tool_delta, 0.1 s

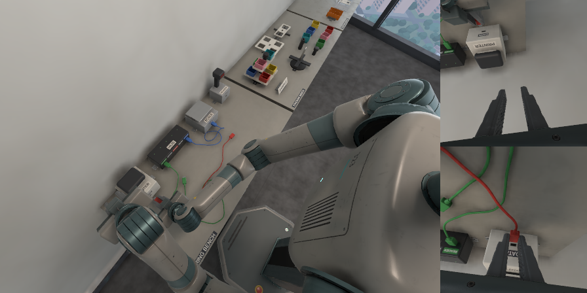R -227 884 209, -59 71 39, -55 0 -84, 17. L -291 625 146, -59 71 39, -55 0 -84, 30. Base. Camera 935, 4 88 48, 100 -4 0

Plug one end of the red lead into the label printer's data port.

R500498500500500500483 B500500500
